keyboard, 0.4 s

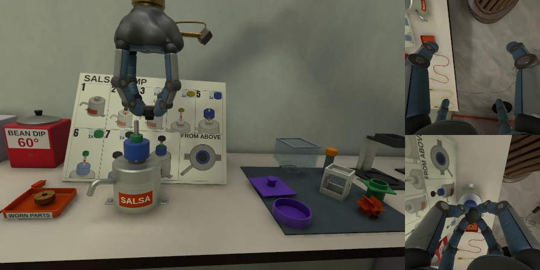R -105 70 430, 1 100 0, -59 0 -81, 32, tips 0 -24 178, 26 0 178, -1 28 178, -25 0 178. L -344 -23 79, -1 100 8, 79 6 -61, 195, tips 0 110 179, 110 0 179, 0 -110 179, -110 0 179. Base. Camera 1062, 2 28 96, 100 -7 0

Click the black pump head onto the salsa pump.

R> a26 w5 x15
